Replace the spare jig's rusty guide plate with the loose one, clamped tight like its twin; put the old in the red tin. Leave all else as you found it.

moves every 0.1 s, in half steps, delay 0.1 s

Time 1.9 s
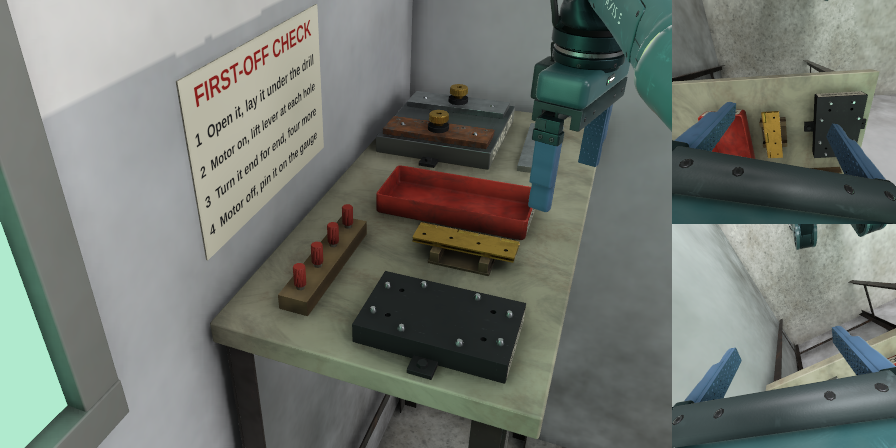C532 R647568447500600500435500424110e721519435 L558584400500600500434500425110e557540325

hold
B503502503
B512507510
B525514521
B537520531
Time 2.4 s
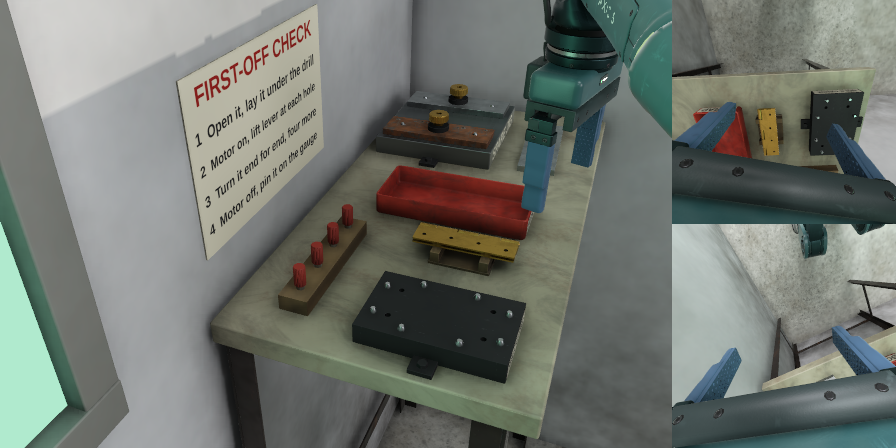C532 R639568447499600500437500423110e713519438 L551583397500600500436500423110e552540323

B546526539
B552530543
B555532546
B554531546
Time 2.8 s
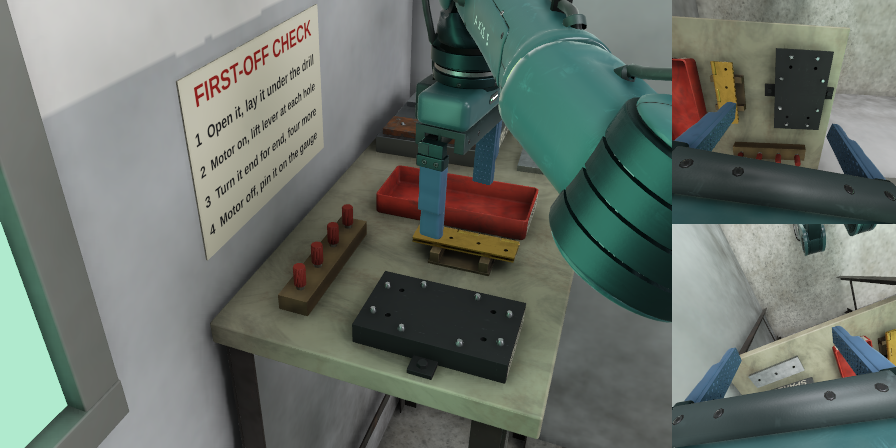C532 R600568447500600500447500415110e675519446 L519584387500600500446500416110e530540313

B550529543
B544525537
B535520530
B524513520
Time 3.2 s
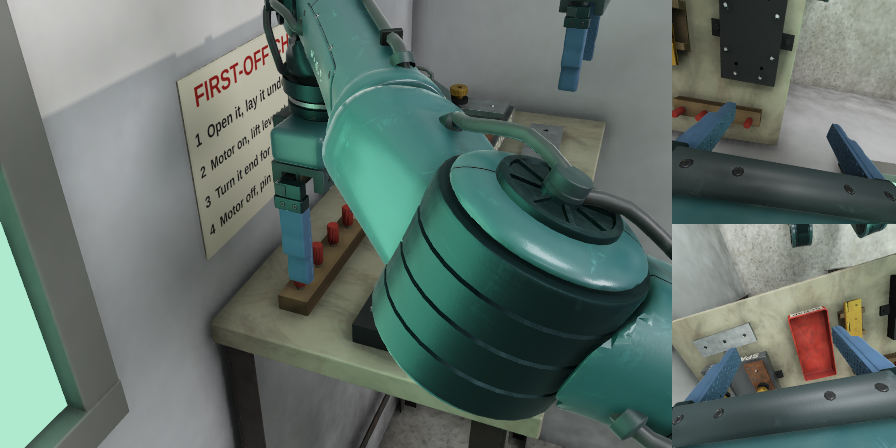C532 R566569442500600500456500410110e641519450 L492584373501600500456500410110e511540301

B511506509
hold
hold
hold
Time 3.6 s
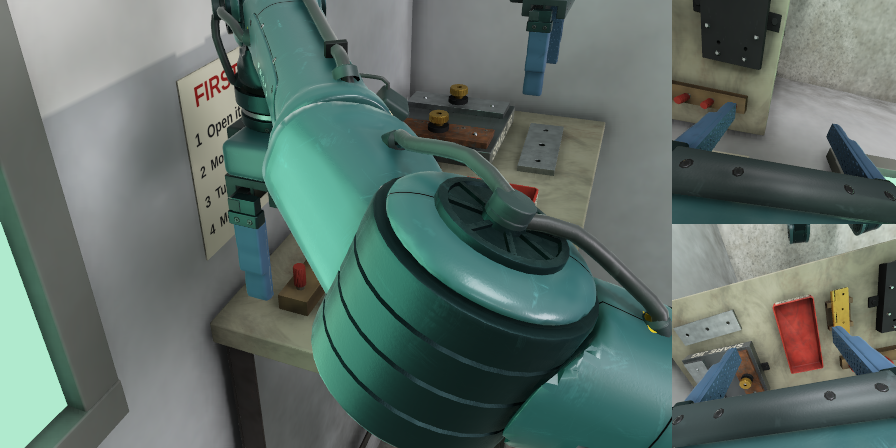C532 R561568441500600500458500409110e636519450 L489584371500600500457500410110e509540299

hold
hold
hold
R494508519500514500460
R488516536500534500460
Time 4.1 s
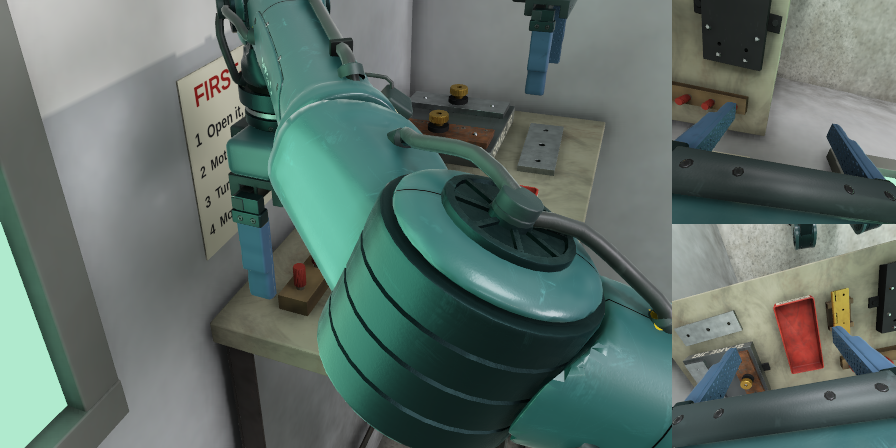C532 R561568442500600500457500410109e636519450 L489584371500600500457500410110e509540300

R485520547500562500460
R484520545500586500460
R486518542500604500460
R487516539500614500466e485496497
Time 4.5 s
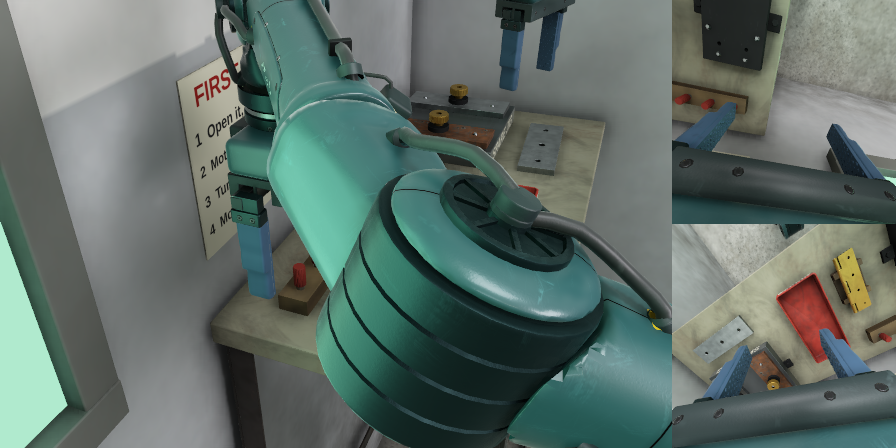C532 R558573451500600500419500441073e633517449 L489584371500600500457500410110e509540299

R488514536502620499500e487504505
R490516535500620500500e487504505
R489514531500618500500e489506506
R491512530500618500500e488508507
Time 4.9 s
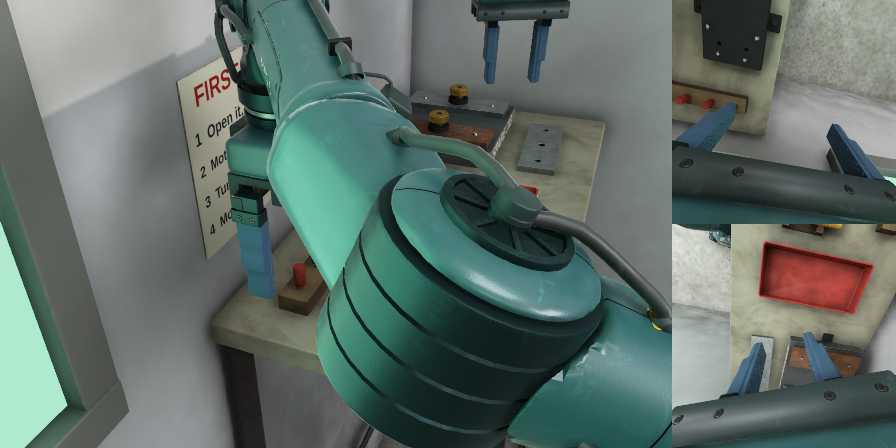C532 R555576459500600499403500522044e630518450 L489584371500600500457500410110e509540299

R490512528502620499500e489508508
R490512528503622501500e488508507
R490512528501620502500e489504504
R493512529500620500500e488508507
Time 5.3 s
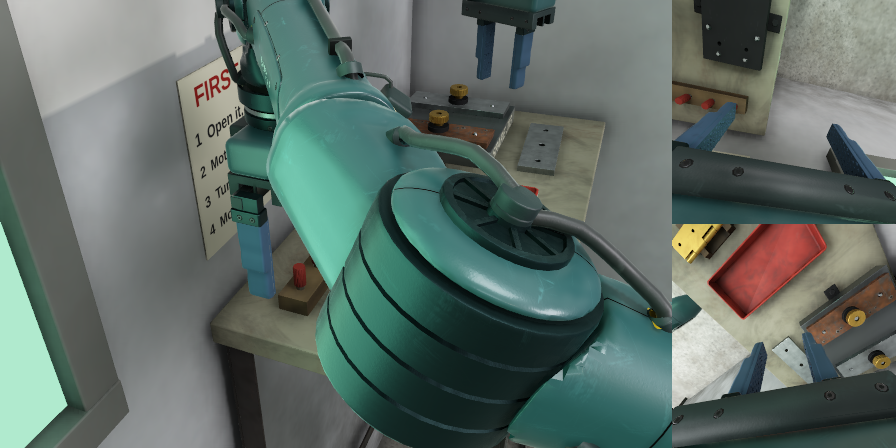C532 R553578464500600500454500589044e627520451 L489584371500600500457500410110e509540299

R492512527500620500500e484506504
R490514528500620500500e485510506
R490512528502620499500e485508506
R489512531502620499500e483508507
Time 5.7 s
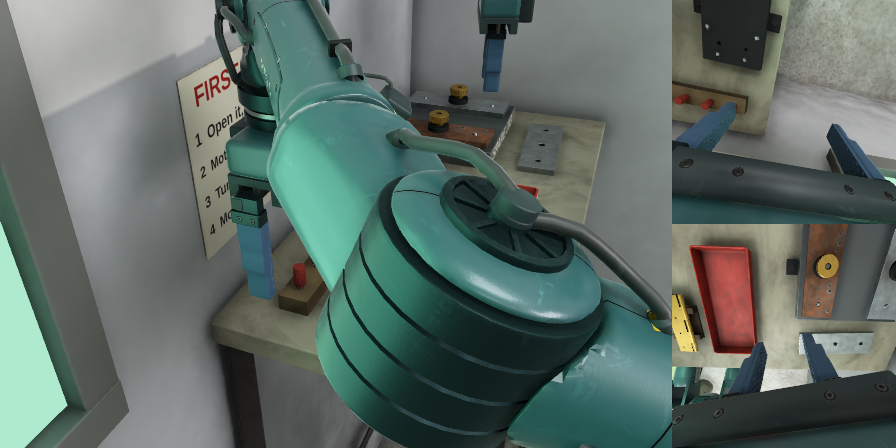C532 R551581470500600500537500593044e624521453 L489584371500600500457500410110e509540299

R490512533500620500500e481506503
R489514534501620502500e481508503
R488516536503616501500e479512507
R487516539502612499500e474514507
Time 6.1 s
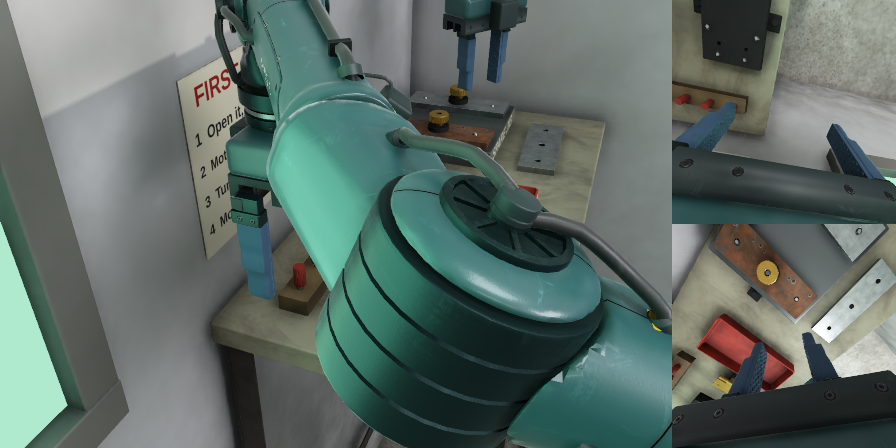C532 R549584477500600500595500532044e620523454 L489584371500600500457500410110e509540299

R486518542500600500500e471512505
R486518542500582500500e474522510
R488516536500552500500
R491514530500528500500
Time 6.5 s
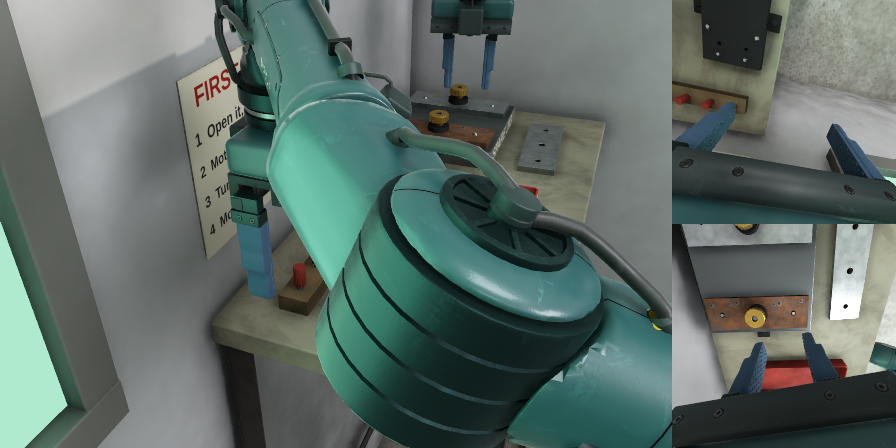C532 R546587485500600500594500467044e614527455 L489584371500600500457500410110e509540299

R493506517501512502500
R498502508
hold
hold
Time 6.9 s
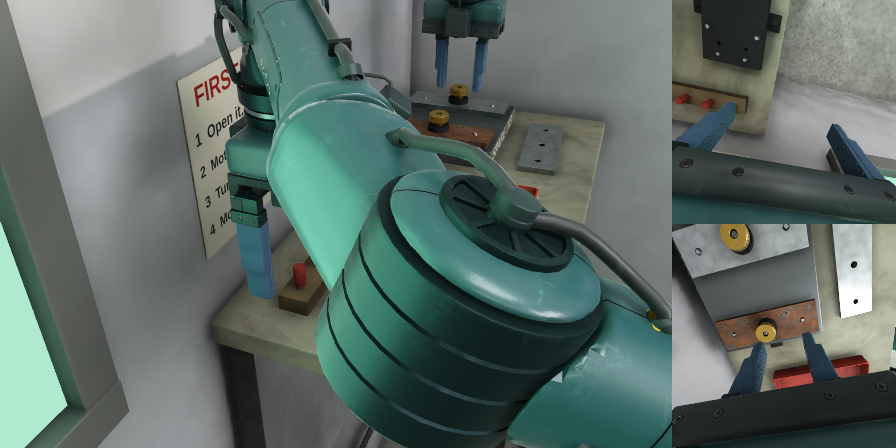C532 R545588489500600500591500459044e612528456 L489584371500600500457500410110e509540299

R500502500
hold
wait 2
R487512505
R473526513
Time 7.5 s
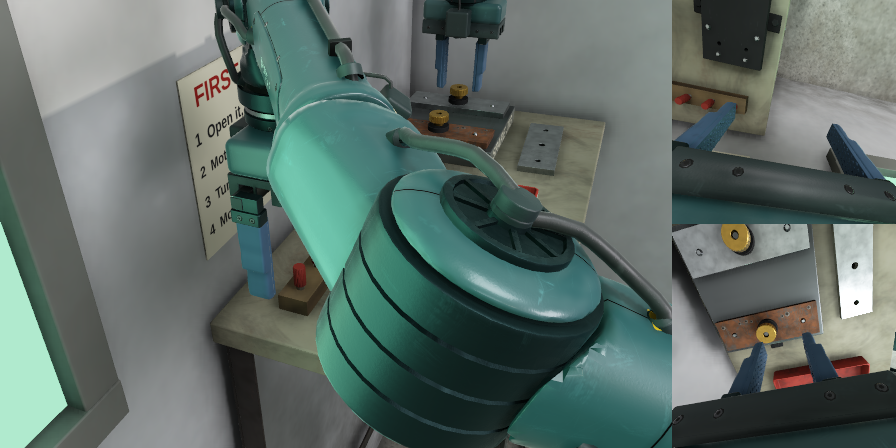C532 R544589489499600500591500459044e611529456 L489584371500600500457500410110e509540299

R466544514
R472552511
R483548507
R493538504
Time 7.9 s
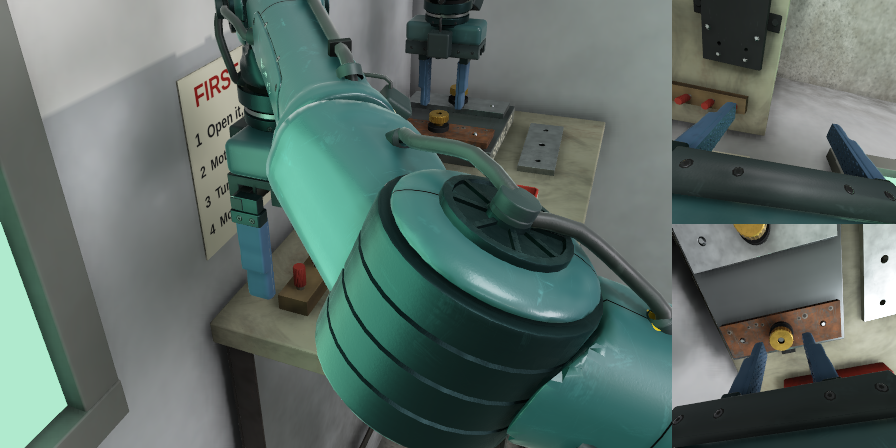C532 R538599492500600500591500460044e604534456 L489584371500600500457500410110e509540299

R500528500
R502520499
R500510500
hold
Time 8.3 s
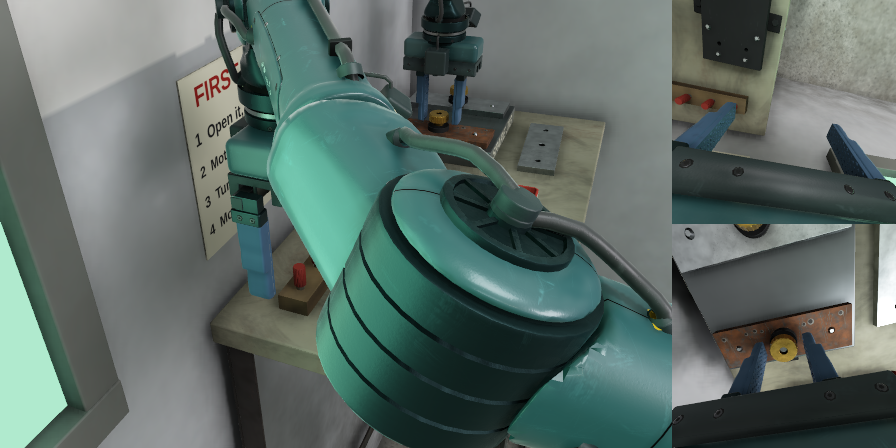C532 R538604492500600500591500459044e604535457 L489584371500600500457500410110e509540299

hold
hold
R500500500500502500460
R500500500500502500460
R500500500500500500460
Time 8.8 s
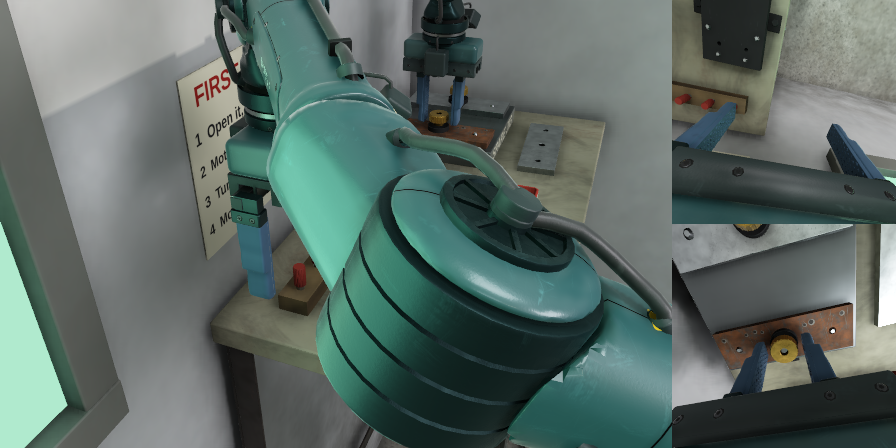C532 R538604492500600500591500459032e604535457 L489584371500600500457500410110e509540299

hold
hold
hold
R500500500500476500500
R500500500500432500500
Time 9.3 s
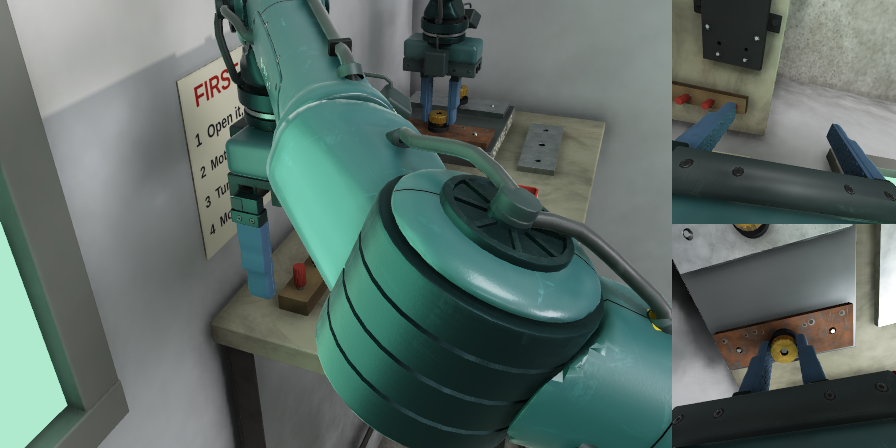C532 R538604492500600500592500460029e604535457 L489584371500600500457500410110e509540299

R500500500500400500500
R500500500500390500500e508516511
R500500500500390500500
R502500499500388500500
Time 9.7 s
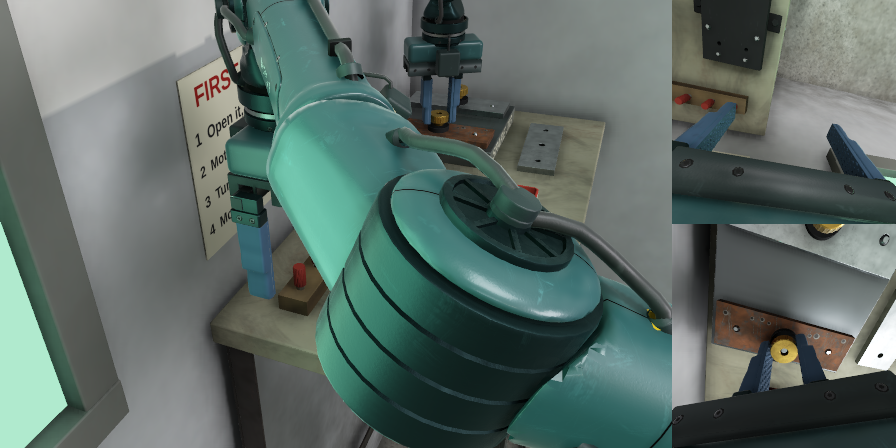C532 R538604492500600500596500528029e605538459 L489584371500600500457500410110e509540299

R502500499502388499500
R502500499502388499500e507512508
R502498499500388500500
R502498499499388498500
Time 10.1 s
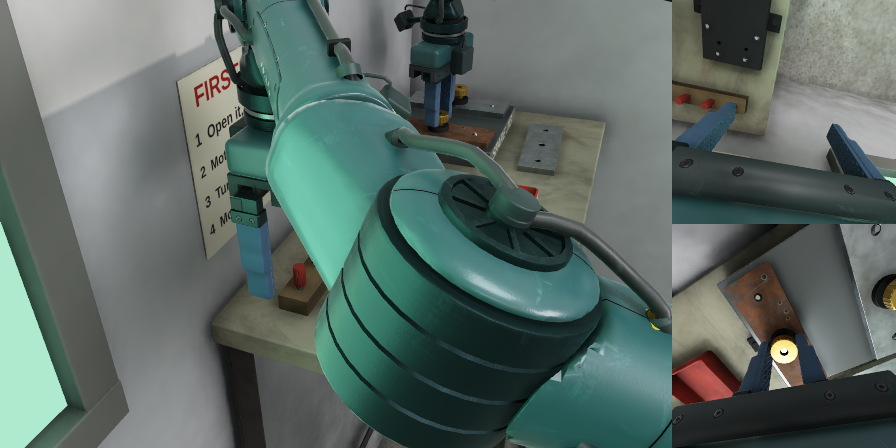C532 R538604492499600500546500589029e606540460 L489584371500600500457500410110e509540299

R503498501501388497500
R503498501502388499500e507514508
R503498501500388500500
R501498502500388500500
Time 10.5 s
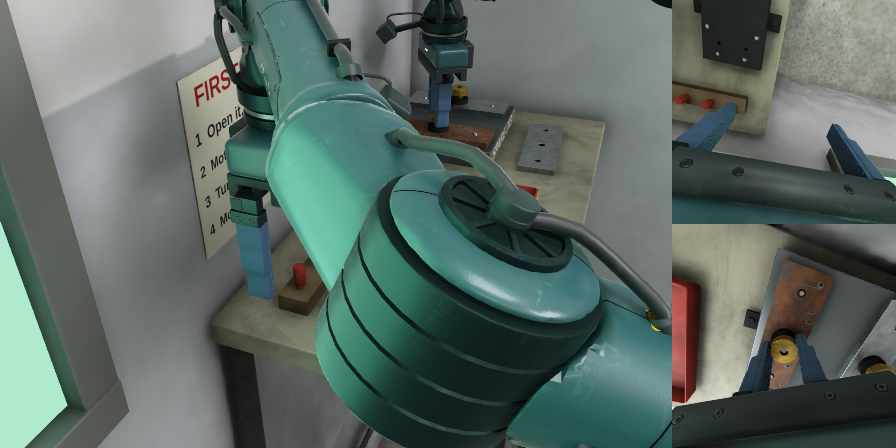C532 R538604491500600500468500595029e607543462 L489584371500600500457500410110e509540299

R501498502502390499500
R501498502502388499500
R501498502500388500500
R501498502500388500500
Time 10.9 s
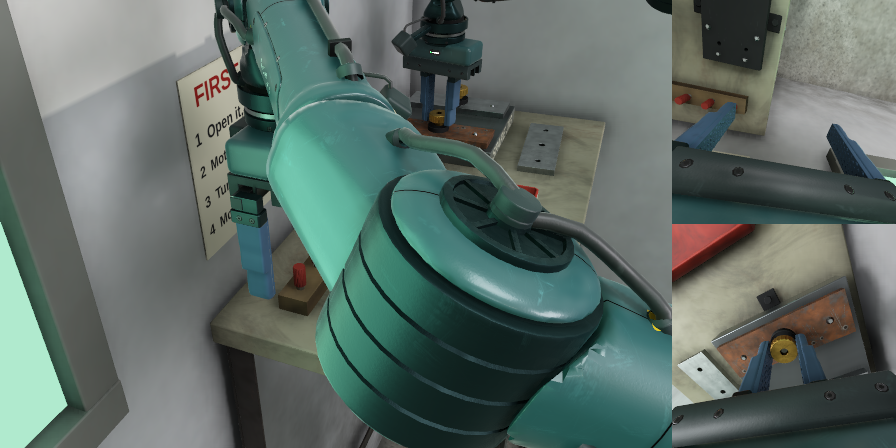C532 R538604491500600500410500543029e608544462 L489584371500600500457500410110e509540299

R501498502500388500500
R501498502500390500500
R499498503502388499500
R499498503502388499500
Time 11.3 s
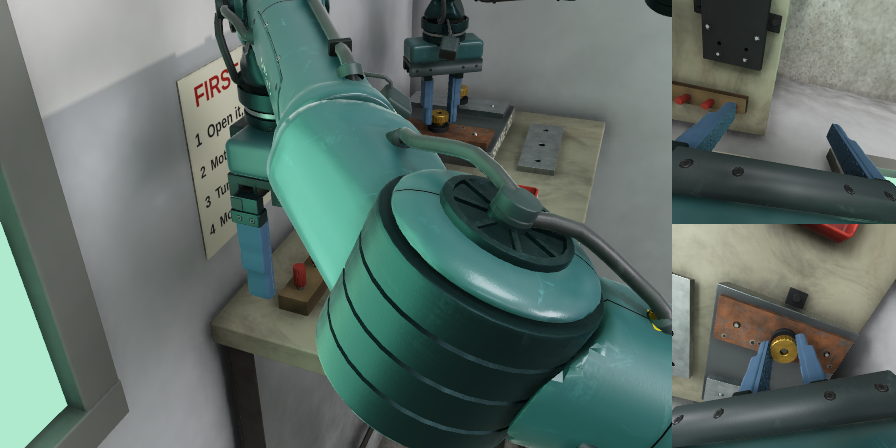C532 R538603491500600500406499465029e608545463 L489584371500600500457500410110e509540299

R499498503502412499500
R499498503502456499500
hold
hold
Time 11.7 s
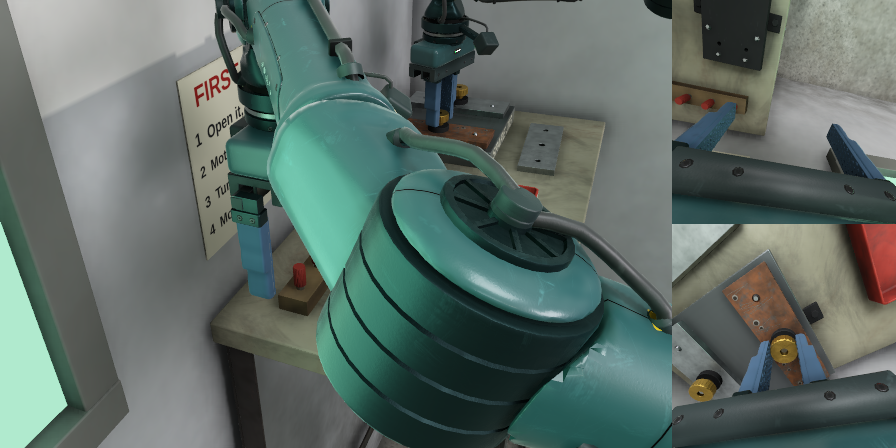C532 R539603491500600500435499424029e608545463 L489584371500600500457500410110e509540299

R498498501502500499510
R498498501502500499508
hold
hold
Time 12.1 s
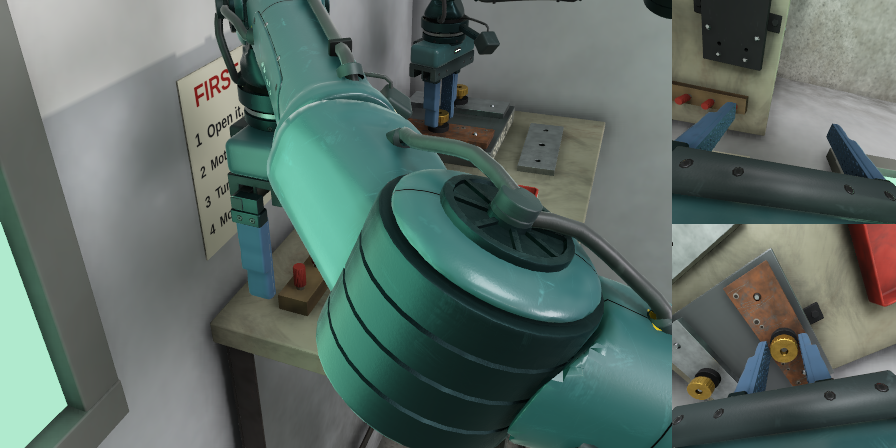C532 R538603491500600500435500424037e608545463 L489584371500600500457500410110e509540300

R501500502500508500500
R501500502500546500500
R500500500500586500500
R499500498500608500500e499496498
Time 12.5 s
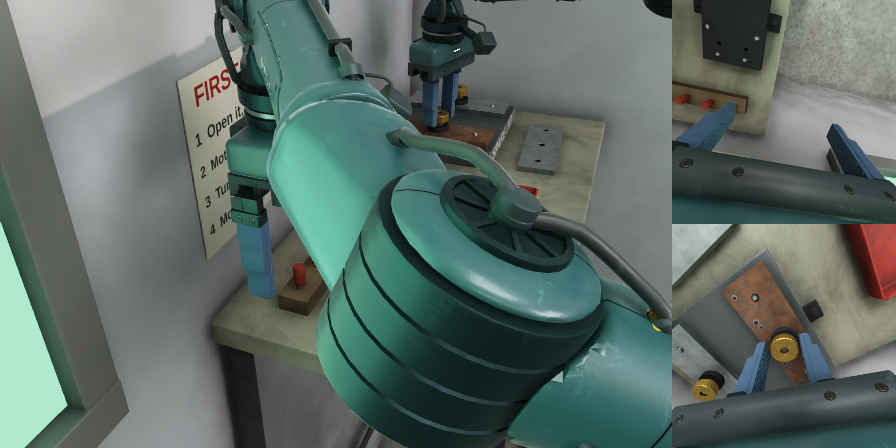C532 R538603492500600500420500439037e608544462 L489584371500600500457500410110e509540300

R500502500500612500500
R501502502500612500500
R500500500501612502500
R499498498501610502500
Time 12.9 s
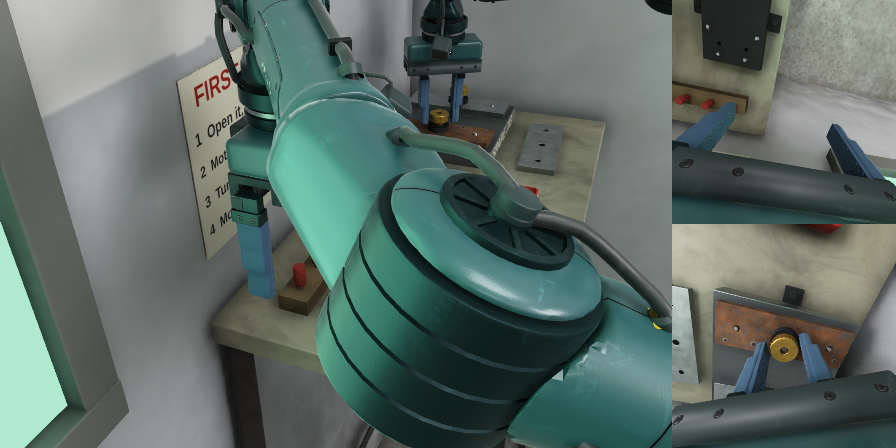C532 R538603492500600500401500515037e607543462 L489584371500600500457500410110e509540299

R500500500500612500500
R500500500500612500500e496496497
R500500500500612500500
R500500500500612500500
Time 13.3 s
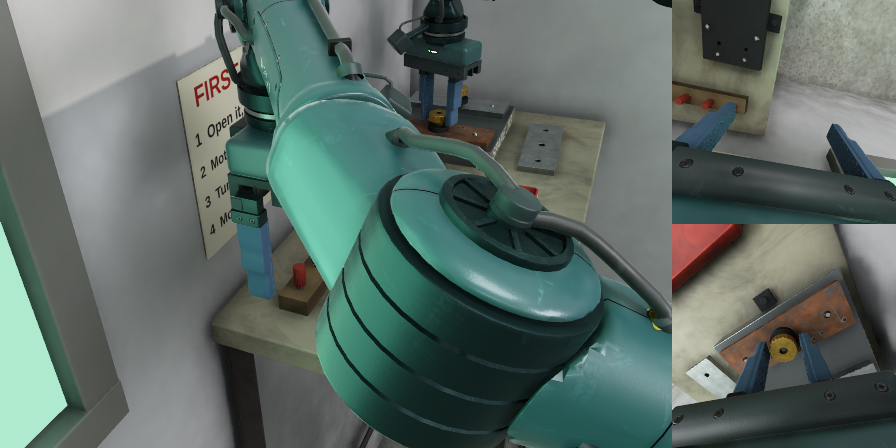C532 R538603492500600500442500582037e606541461 L489584371500600500457500410110e509540299

R500500500501612502500
R500500500501612502500
R500500500500612500500
R500500500500612500500e494492494
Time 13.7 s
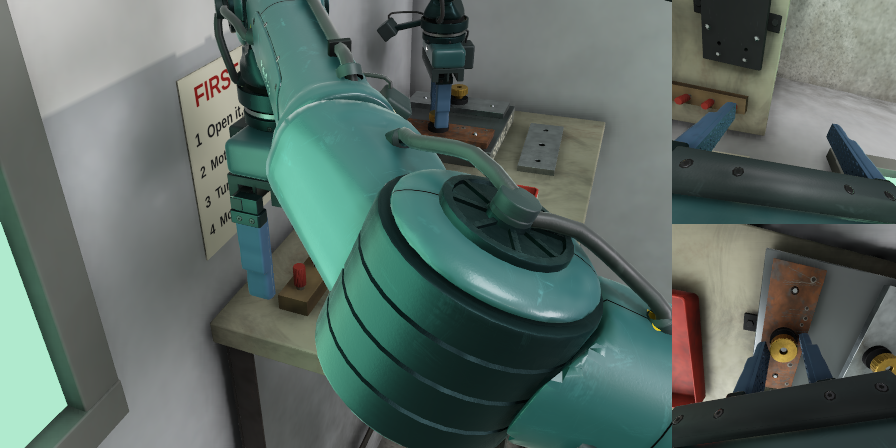C532 R538603492500600500519500598037e605538459 L489584371500600500457500410110e509540299

R500500500500612500500
R500500500500612500500
R500498500500612500500
R500500500500612500500
